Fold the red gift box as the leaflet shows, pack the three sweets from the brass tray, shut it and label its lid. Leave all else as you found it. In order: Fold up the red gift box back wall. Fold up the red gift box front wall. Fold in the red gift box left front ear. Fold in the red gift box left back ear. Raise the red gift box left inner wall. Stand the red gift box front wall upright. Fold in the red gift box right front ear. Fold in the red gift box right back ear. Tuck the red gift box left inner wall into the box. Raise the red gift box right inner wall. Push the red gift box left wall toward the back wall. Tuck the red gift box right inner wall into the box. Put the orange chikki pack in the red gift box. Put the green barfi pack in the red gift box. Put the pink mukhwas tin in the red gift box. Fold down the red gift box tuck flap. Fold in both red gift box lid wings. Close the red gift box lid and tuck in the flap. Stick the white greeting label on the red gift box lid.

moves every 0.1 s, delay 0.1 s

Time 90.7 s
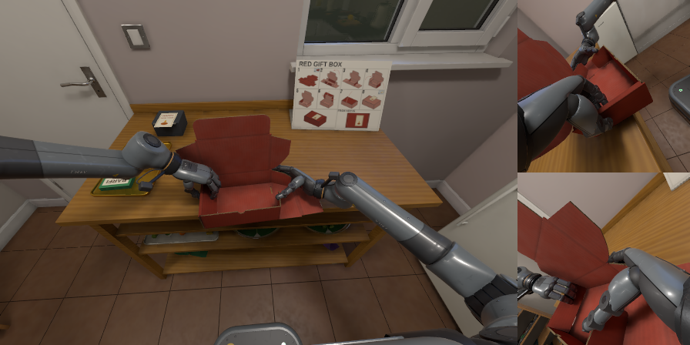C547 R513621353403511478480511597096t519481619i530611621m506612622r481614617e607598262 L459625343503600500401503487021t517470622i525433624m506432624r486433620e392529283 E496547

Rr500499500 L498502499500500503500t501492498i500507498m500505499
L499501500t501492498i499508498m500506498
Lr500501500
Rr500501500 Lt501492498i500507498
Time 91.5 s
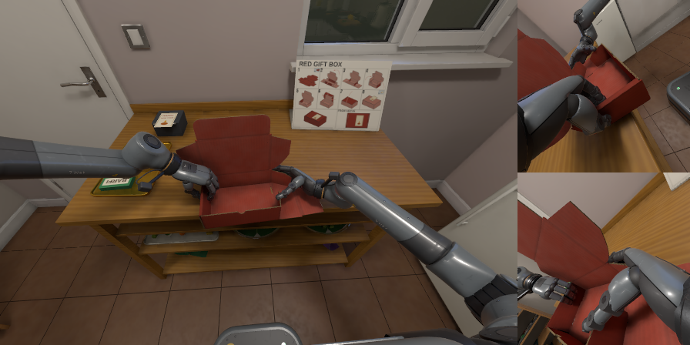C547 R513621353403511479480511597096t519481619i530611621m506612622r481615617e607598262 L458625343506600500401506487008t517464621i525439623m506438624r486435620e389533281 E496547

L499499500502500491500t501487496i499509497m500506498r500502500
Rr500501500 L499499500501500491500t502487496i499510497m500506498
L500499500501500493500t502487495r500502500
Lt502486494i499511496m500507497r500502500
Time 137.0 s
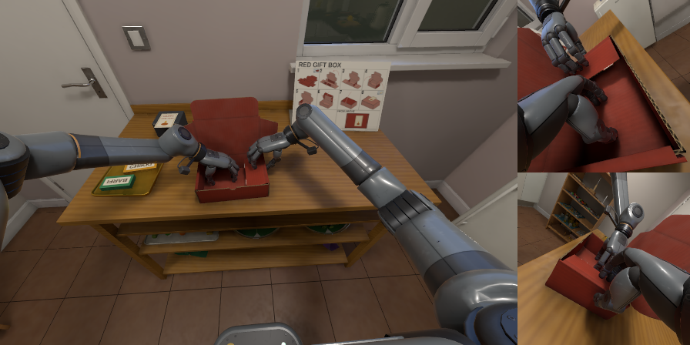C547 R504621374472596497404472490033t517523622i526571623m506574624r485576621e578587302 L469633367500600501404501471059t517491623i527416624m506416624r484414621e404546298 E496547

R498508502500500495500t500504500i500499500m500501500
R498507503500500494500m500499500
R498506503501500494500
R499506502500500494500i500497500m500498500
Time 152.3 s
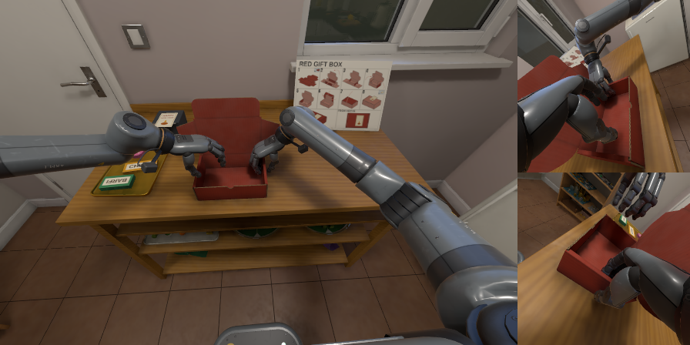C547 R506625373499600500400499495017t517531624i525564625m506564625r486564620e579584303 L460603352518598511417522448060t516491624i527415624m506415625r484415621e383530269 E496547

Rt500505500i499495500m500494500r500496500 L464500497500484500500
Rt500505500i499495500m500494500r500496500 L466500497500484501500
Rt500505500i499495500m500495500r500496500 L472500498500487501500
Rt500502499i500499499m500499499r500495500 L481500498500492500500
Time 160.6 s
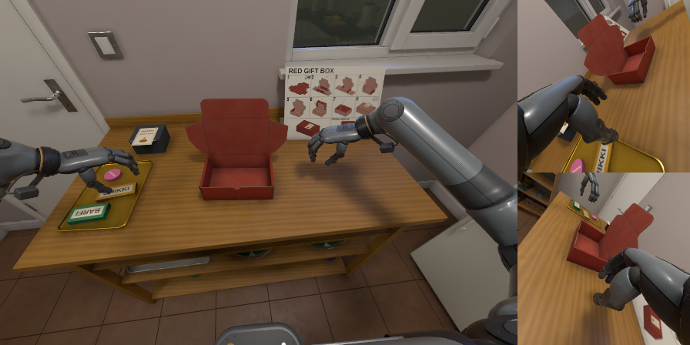C547 R551603363484599505407483533030t517524624i526570625m506570624r485571621e615578274 L404602340514598516434521428065t516494624i527413624m506413625r484412621e375530235 E496547

hold
hold
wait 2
L501498504502499500500
L502495511504498500500
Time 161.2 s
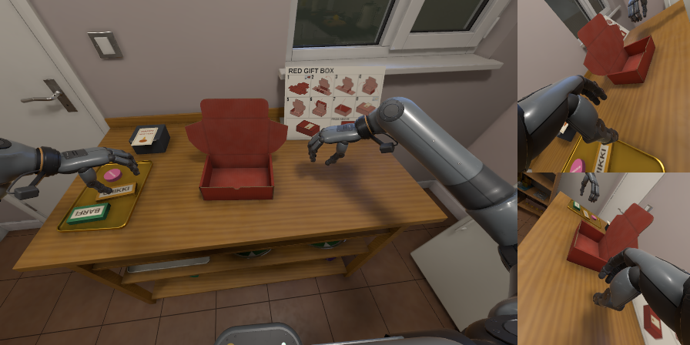C547 R551603363484599505407483533030t517524624i526570625m506570624r485571621e615578274 L405602341514598516434521428065t516494624i527413624m506413625r484412621e375530236 E496547

L502492518505497500500
L502488525507495501500
L504485531510494501500
L505483535511493501500
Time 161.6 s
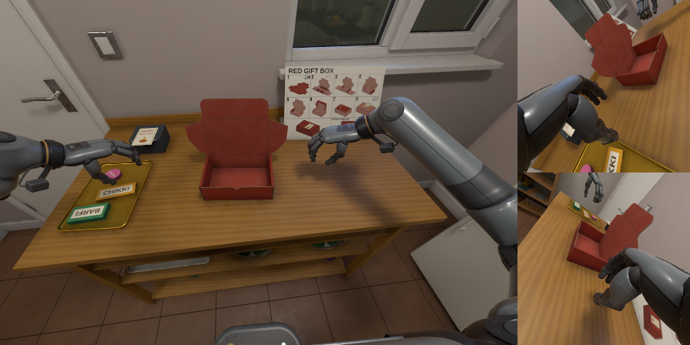C547 R551603363484599506407483533030t517524624i526570625m506570624r485571621e615578274 L406597350512596526438528427065t516494624i527413624m506413625r484412621e375530240 E496547

L505481539512491500500e499506514
L506480541512489500500e499509516
L505481540511487500500
L505480539511487500500
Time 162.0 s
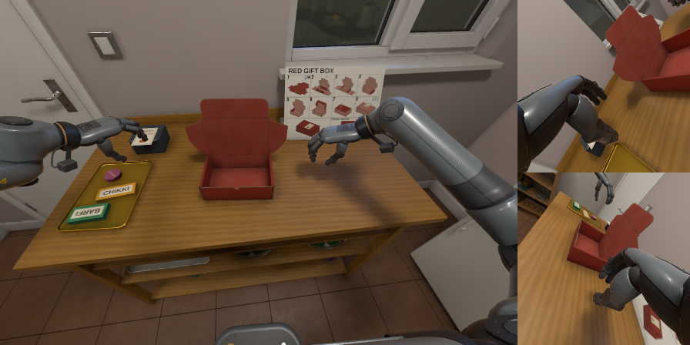C547 R551603363484599506407483533030t517524624i526570625m506570624r485571621e615578274 L408589368508590543449541424065t516494624i527413624m506413625r484412621e375533247 E496547

L505483536510486501500
L504487532508485502500e500521518
L501490526506485502500e500525516
L498495520504485502500e500527513
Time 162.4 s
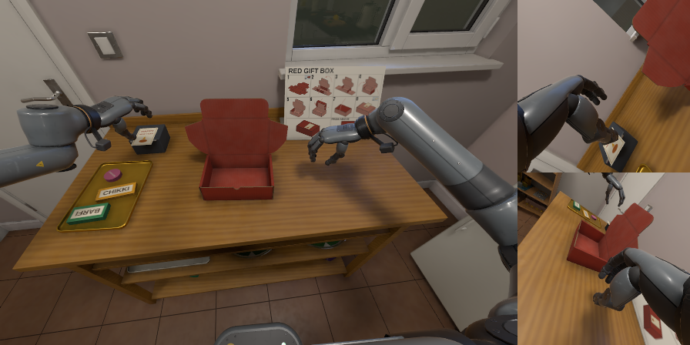C547 R551604363484599506407483533030t517524624i526570625m506570624r485571621e615578274 L410582383496584555465550421065t516494624i527413624m506413625r484412621e375541255 E496547

L493497514502485501500e500529510
L488502507498484500500e501532509
L483508500495484500500e502533506
L479513493492484499500e502532501
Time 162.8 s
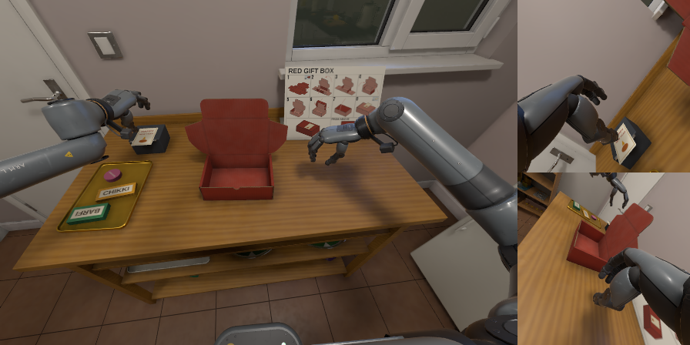C547 R551604363484599506407483533030t517524624i526570625m506570624r485571621e615578274 L405582388483584552484550415065t516494624i527413624m506413625r484412621e376554259 E496547

L475517487489484498500e503533499
L474520481487486498500e503531496
L473522476486487497500e503528492
L473523471485488496500e504528491
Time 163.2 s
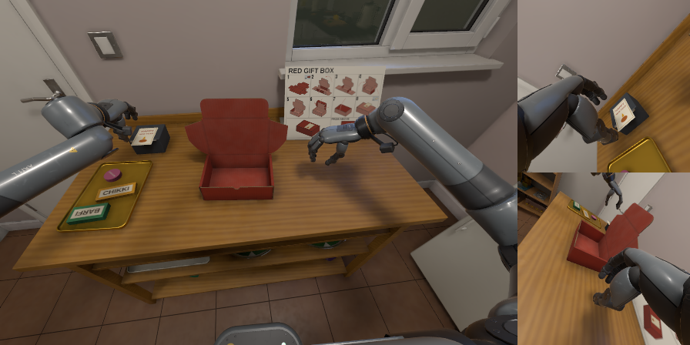C547 R551603363484599505407483533030t517524624i526570625m506570624r485571621e615578274 L394590381477592532506534406065t516494624i527413624m506413625r484412621e377567257 E496547

L474523469485490495500e504526490
L477522468486492495500e504523489
L480520469487494495500e504519489
L483517471488495496500e504516491
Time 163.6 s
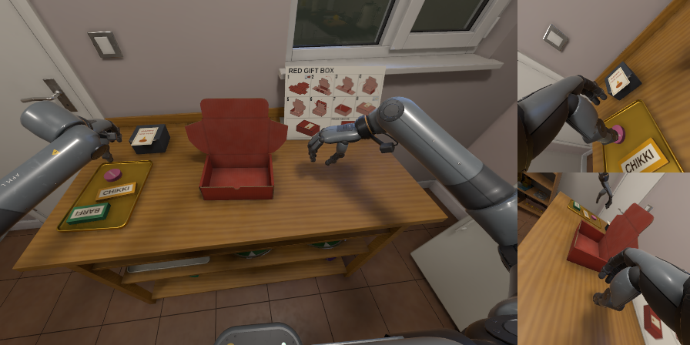C547 R551603363484599505407483533030t517524624i526570625m506570624r485571621e615578274 L383600367482598508521512403065t516494624i527413624m506413625r484412621e379577251 E496547

L487514475490496496500e503512492
L490510481492497497500e502509494
L493507487494498498500e502506496
L496504493e501503498
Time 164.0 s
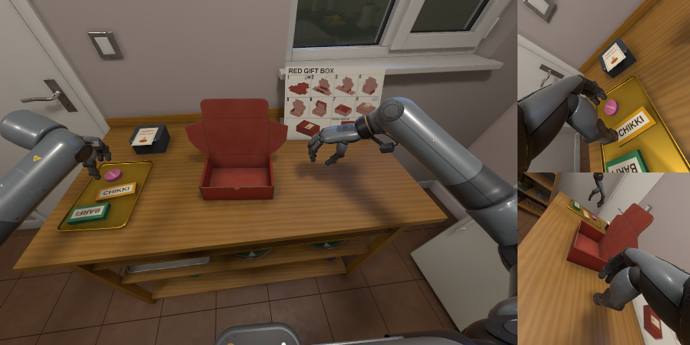C547 R551603363484599505407483533030t517524624i526570625m506570624r485571621e615578274 L377606356487599494527498404065t516494624i527413624m506413625r484412621e380582249 E496547

L499501497
hold
hold
hold
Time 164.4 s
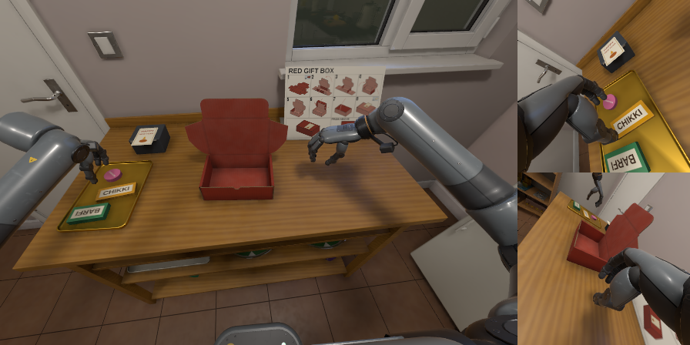C547 R551603363484599505407483533030t517524624i526570625m506570624r485571621e615578274 L377607355488599492527496404065t516494624i527413624m506413625r484412621e380582248 E496547

hold
hold
L500499500
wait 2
L500501500t500499500
L500510500
L500521499
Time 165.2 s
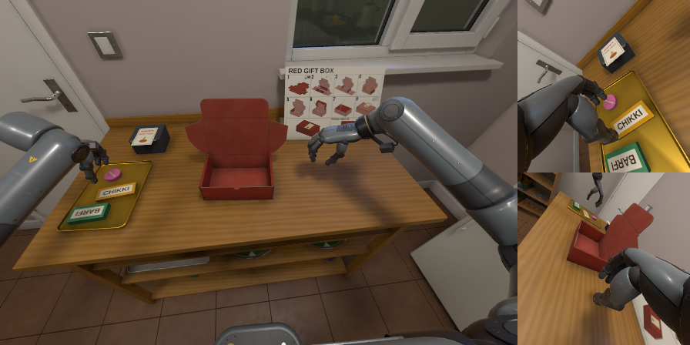C547 R551603363484599506407483533030t517524624i526570625m506570624r485571621e615578274 L377608355488599492527496404064t516494624i527413624m506413625r484412621e380582248 E496547

L500532499
L501539499
L501537500
L500532500
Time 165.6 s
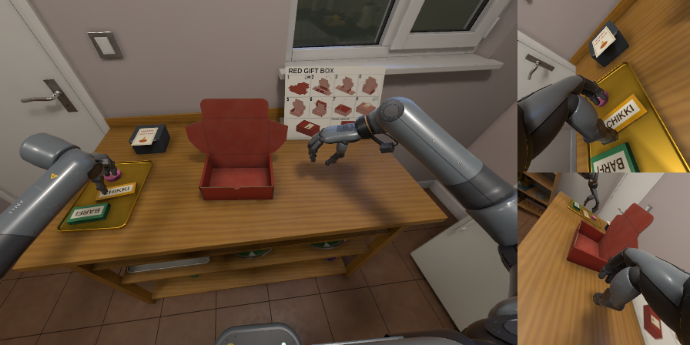C547 R551603363484599505407483533030t517524624i526570625m506570624r485571621e615578274 L377624355488599492527496404064t516494624i527413624m506413625r484412621e382588246 E496547

L500524500
L500518499
L500509499
hold
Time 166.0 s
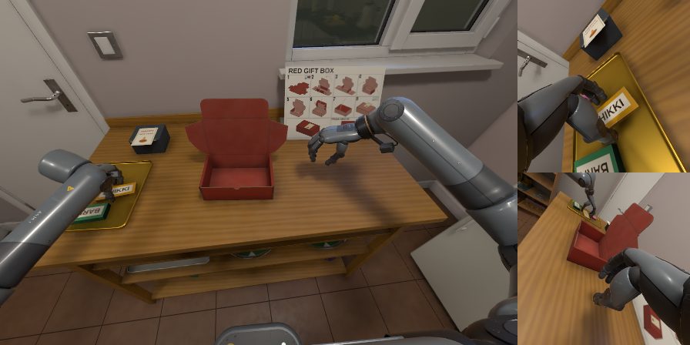C547 R551603363484599506407483533030t517524624i526570625m506570624r485571621e615578274 L377631355488599492527496404064t516494624i527413624m506413625r484412621e384591245 E496547

hold
Lt500497500i500504501m500503500r500503500
Lt500495500i499506500m500505500r500505500
Lm500505500
Lt500495500i500505500m500505500r500505500
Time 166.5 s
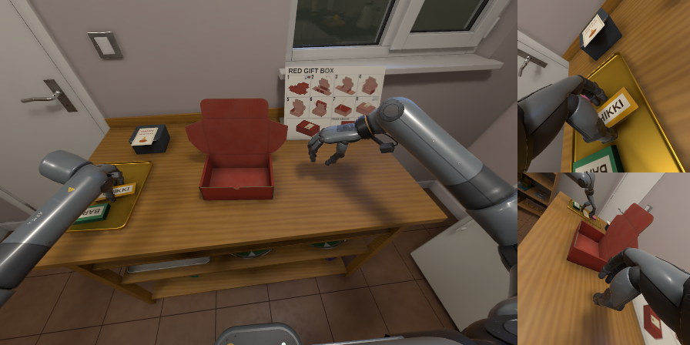C547 R551603363484599505407483533030t517524624i526570625m506570624r485571621e615578274 L377631354488599492527496404056t517490624i527417624m506417625r484416621e384591245 E496547

Lt500496500i500505500m500505500r500505500
Lt500496500i500505500m500505500r500505500
Lt500496500i500505500m500505500r500505500
Lt500501500i500505500m500502500r500505500
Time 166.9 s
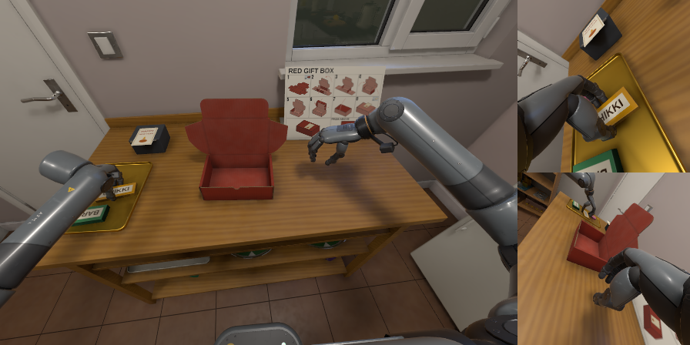C547 R551603363484599505407483533030t517524624i526570625m506570624r485571621e615578274 L377631354488599492527496404048t516487624i526422625m506422625r485422621e384591245 E496547

Lt500498500i500501500r500505500
Lt501493500i500502500
Lt501488499i500503500m500502499
Li500504500
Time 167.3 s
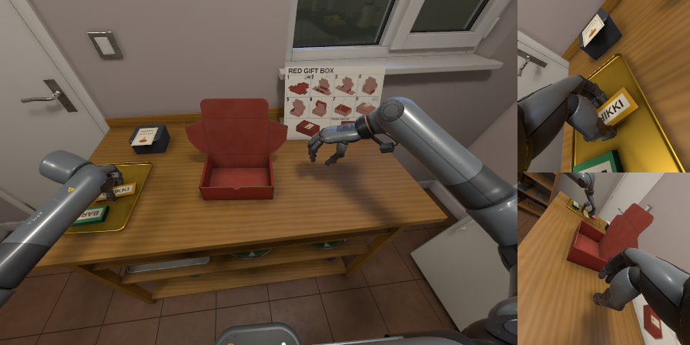C547 R551603363484599506407483533030t517524624i526570625m506570624r485571621e615578274 L377631354488599492527496404047t517486624i526422625m506422625r485426621e384591245 E496547

Lt501489498i500506499m500505499r500503500
Li499507499
hold
Lt500489499
hold
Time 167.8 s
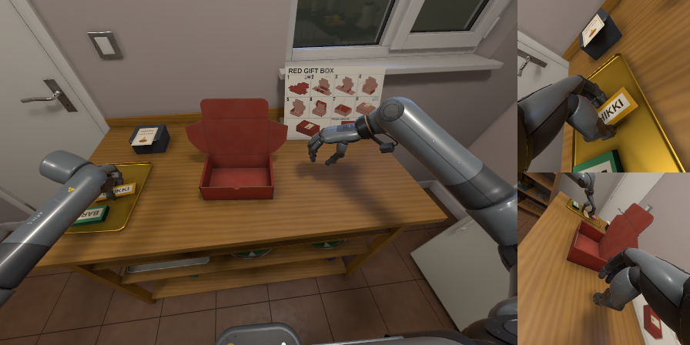C547 R551603363484599506407483533030t517524624i526570625m506570624r485571621e615578274 L377631354487599492527496404046t517486623i526423625m506423625r485428621e384591245 E496547

L500499500
L500490500
L501480500
L506474501500501500500
L513473501500502500500
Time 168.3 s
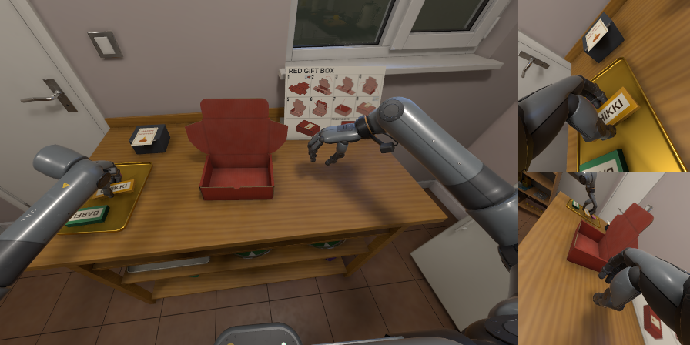C547 R551603363484599505407483533030t517524624i526570625m506570624r485571621e615578274 L378624355487599492527496404045t516486623i526423625m506423625r485428621e383589245 E496547

L529474501499505500500
L542477502499509499500
L548480502499513499500
L549482502499516500500
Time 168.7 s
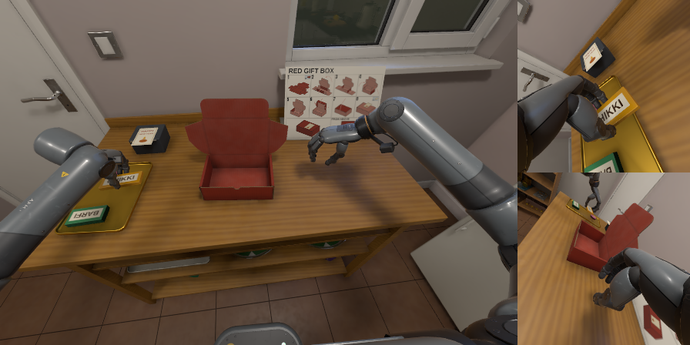C547 R551603363484599505407483533030t517524624i526570625m506570624r485571621e615578274 L394614355487599493514495401045t516486623i526423625m506423625r485428621e383587249 E496547

L546484502500518500500
L542486502500519499500
L539488502500519499500e501495512
L537490502500518499500
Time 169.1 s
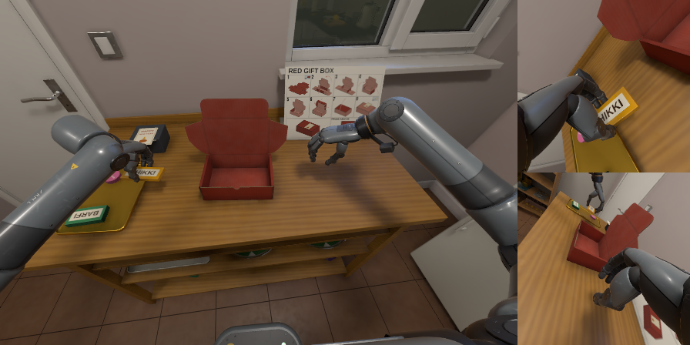C547 R551603363484599505407483533030t517524624i526570625m506570624r485571621e615578274 L413608356485599497486495401045t516486623i526423625m506423625r485428621e384586254 E496547

L535491502500518499500
L535492502500519499500
L535492503500519499500
L534493503500518499500
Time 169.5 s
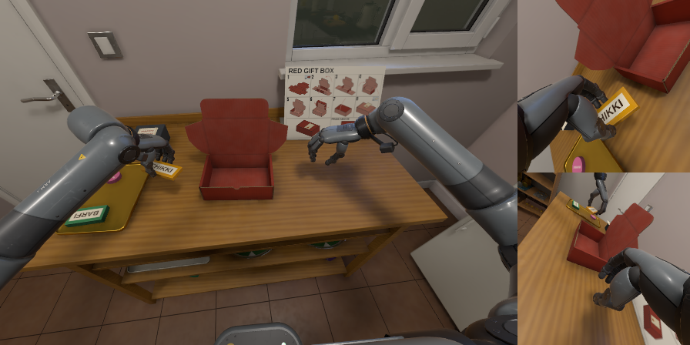C547 R551603363484599506407483533030t517524624i526570625m506570624r485571621e615578274 L429604357486599501458495409045t516486623i526423625m506423625r485428621e386585260 E496547

L533494503500518499500
L533495503500518500500
L534495503500519500500
L534496503500519499500
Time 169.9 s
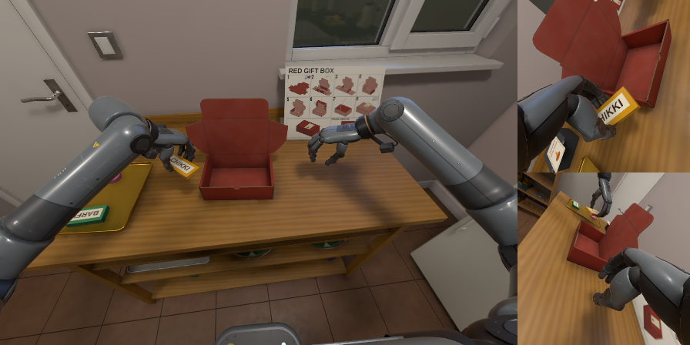C547 R551603363484599506407483533030t517524624i526570625m506570624r485571621e615578274 L444602359486599505435495425045t516486623i526423625m506423625r485428621e389584268 E496547

L535497503500518499500
L535498504500518499500
L537500505500518499500
L539501506500518500500
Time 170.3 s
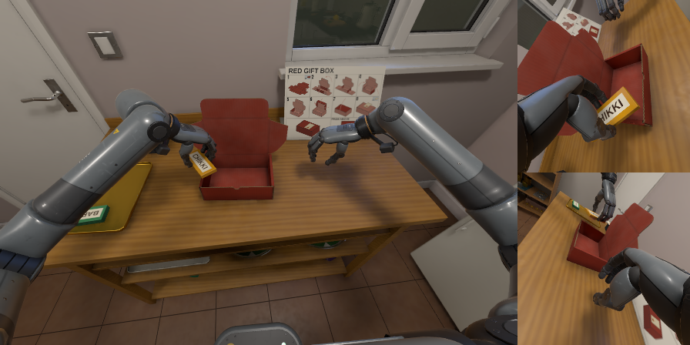C547 R551603363484599506407483533030t517524624i526570625m506570624r485571621e615578274 L460601361489599508416495446045t516486623i526423625m506423625r485428621e396584278 E496547

L542503507501518500500
L546506508501518499500
L548510509500516499500
L547512511501513500500
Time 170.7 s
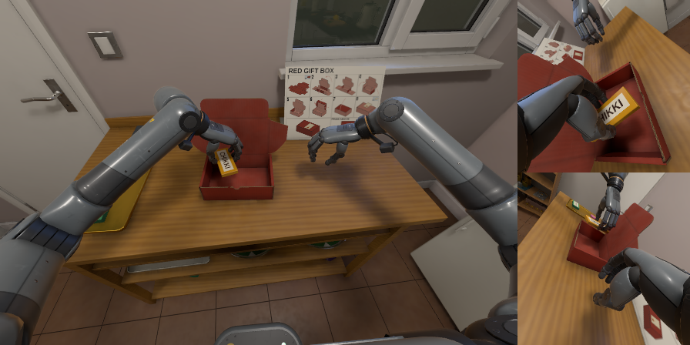C547 R551603363484599506407483533030t517524624i526570625m506570624r485571621e615578274 L480604364492599511405495470045t516486623i526423625m506423625r485428621e408584289 E496547

L538512509501508500500
L527509507501504500500
L513505504
L503501500
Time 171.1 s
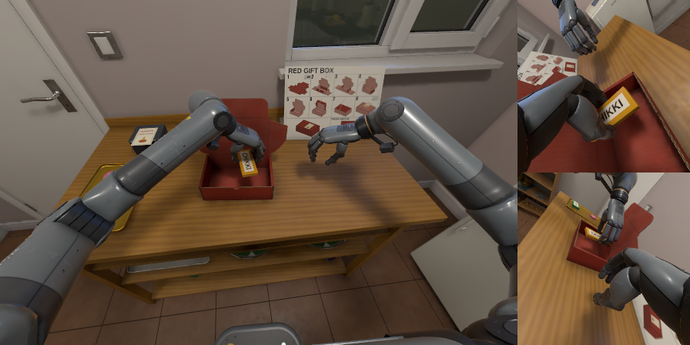C547 R551604363484599505407483533030t517524624i526570625m506570624r485571621e614578274 L493608367492599513402495479045t516485623i526423625m506423625r485428621e416583294 E496547

L499500499500500499500
hold
hold
L500511500
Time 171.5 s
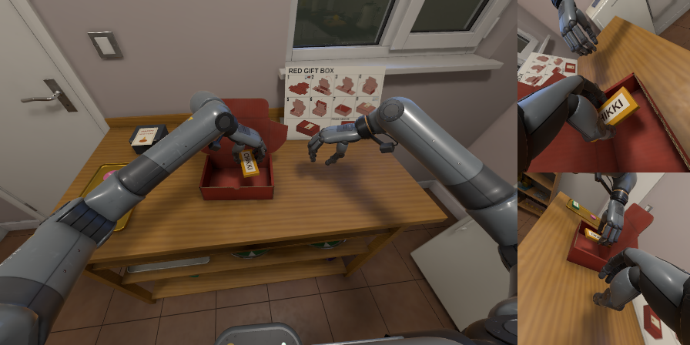C547 R551603363484599505407483533030t517524624i526570625m506570624r485571621e615578274 L493608367493599513402496479045t516485623i526423625m506423625r485428621e417584294 E496547

L500523500
L499533500
L499538500
L500535500
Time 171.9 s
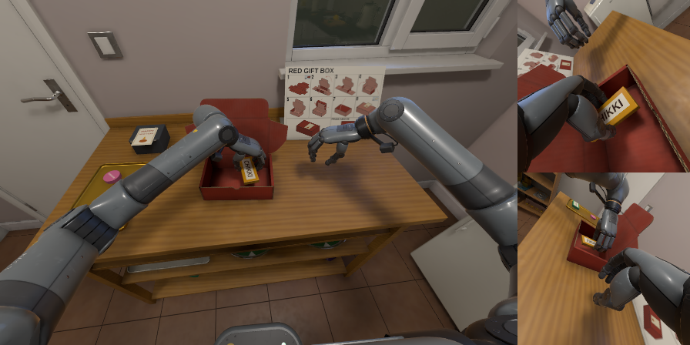C547 R551603363484599505407483533030t517524624i526570625m506570624r485571621e615578274 L493622367493599512402496479045t516485623i526423625m506423625r485428621e417589291 E496547

L501527500t502488499
L500520500
L500515499
L500508499
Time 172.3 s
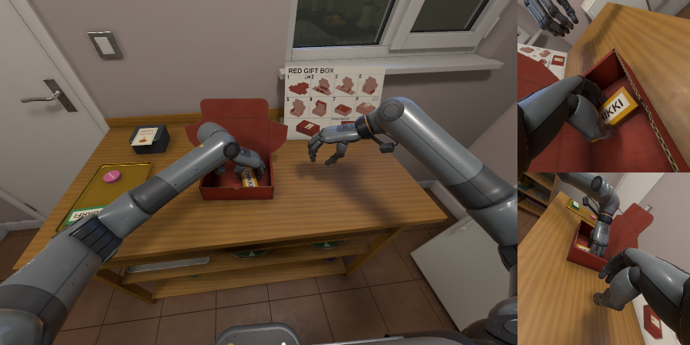C547 R551603363484599505407483533030t517524624i526570625m506570624r485571621e615578274 L493631368493599513402496479045t517485624i526423625m506423625r485429621e418592289 E496547

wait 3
L499501500t500494500i500503500m500502500
Lt500499500i500500501m500500501r500500501
Lt500501500i500499500m500499500r500499500
L500501500t500502500i500499500m500498500r500498500
Lt500502500i500498499m500498499r500497500
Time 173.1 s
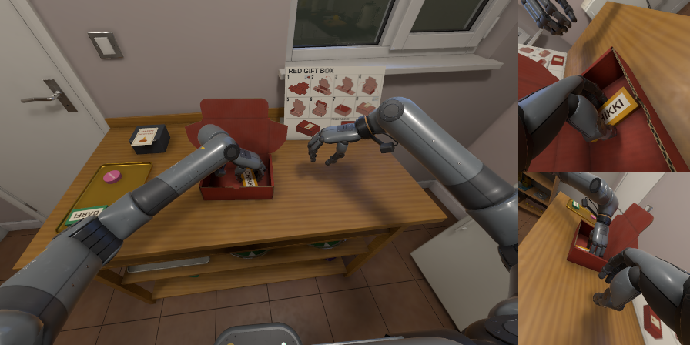C547 R551603363484599506407483533030t517524624i526570625m506570624r485571621e615578274 L493632368493599513402496479049t517487624i526422625m506422625r485428621e418592289 E496547

Lt500503500i500497500m500497500r500496500
Lt500507500i501490500m500492500r499490500
Lt500506500i501489500r499485500
Li501489500r499489500
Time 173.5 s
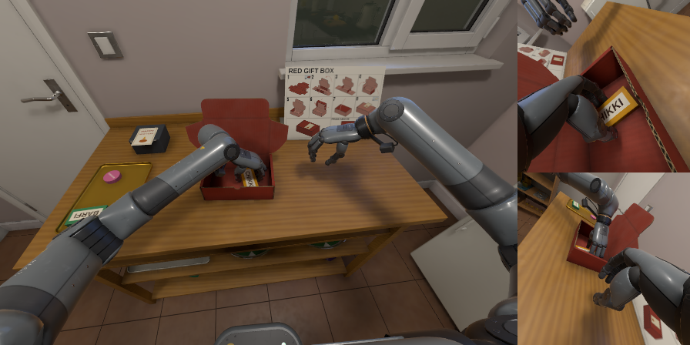C547 R551603363484599506407483533030t517524624i526570625m506570624r485571621e615578274 L493632368493599513402496479062t517493624i527415625m506415625r484418621e418592289 E496547

Lt500501500
L500499500i500496500
L500490500
L500477500i500501500
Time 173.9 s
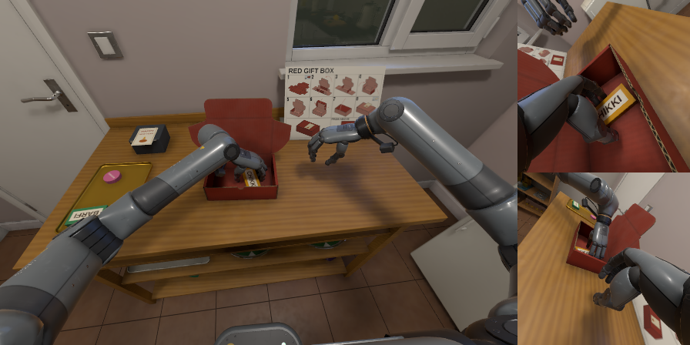C547 R551603363484599505407483533030t517524624i526570625m506570624r485571621e615578274 L493630367493599512402496479067t517494624i528409625m506413625r484412621e418591289 E496547

L500462500i500504500
L498454500i500503500m500498500r500499500
L486457497500498500500
L472467494500496500500
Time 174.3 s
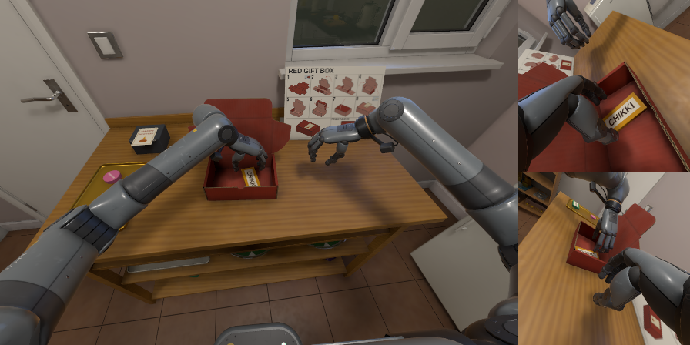C547 R551603363484598505407483533030t517524624i526570625m506570624r485571621e614578274 L490612367493599513403496477066t517494624i527412625m506412625r484412621e415586292 E496547

L459481492500494500500
L452492490500491499500
L450497488500488499500
L451498488500485500500
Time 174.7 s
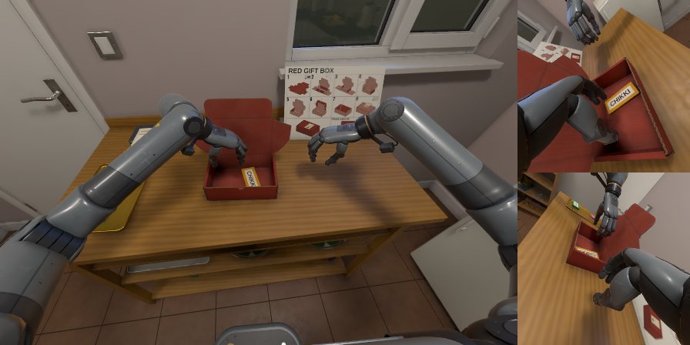C547 R551603363484598505407483533030t517524624i526570625m506570624r485571621e615578274 L471607363492599513407497464066t517494624i527412625m506412625r484412621e402586282 E496547

L453498489499483500500
L456498489499482500500
L459499489500482501500
L461499489500483500500
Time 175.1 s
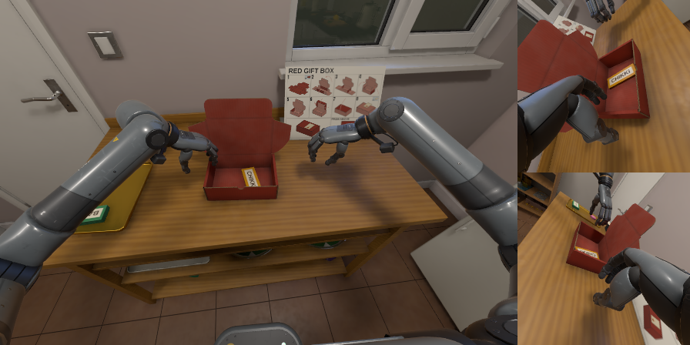C547 R551603363484598505407483533030t517524624i526570625m506570624r485571621e615578274 L451606358489599510420497441066t517494624i527412625m506412625r484412621e391586269 E496547

L463499490499483500500
L464499490499482500500
L465500490499482500500
L465500490499482501500
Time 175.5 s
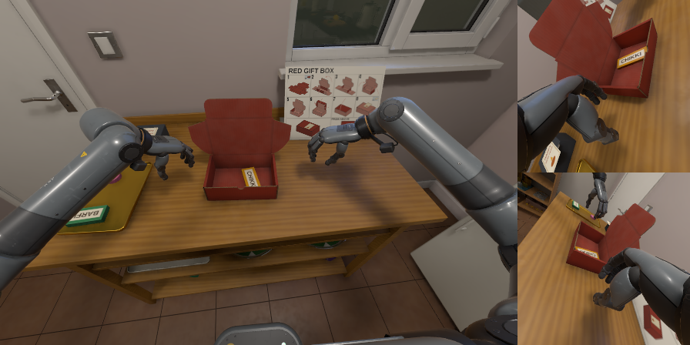C547 R551603363484598505407483533030t517524624i526570625m506570624r485571621e615578274 L434606353488599506438497421066t517494624i527412625m506412625r484412621e384585257 E496547

L465499490500482501500
L465500490500482500500
L464500489499482500500
L463500489499483500500
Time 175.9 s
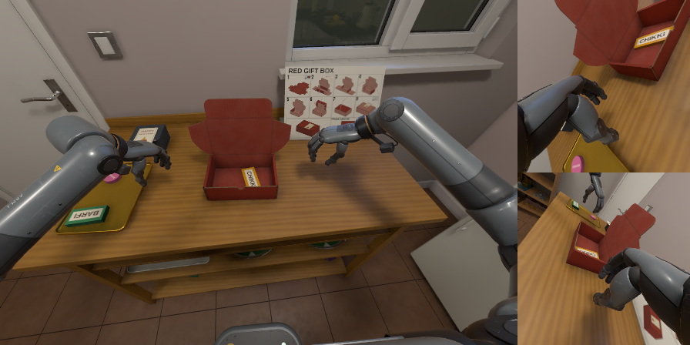C547 R551603363484598505407483533030t517524624i526570625m506570624r485571621e615578274 L418606349487599502463497407066t517494624i527412625m506411625r484412621e380584247 E496547

L462500489500483501500
L461500488500482501500
L458500487499482500500
L456501486499482500500
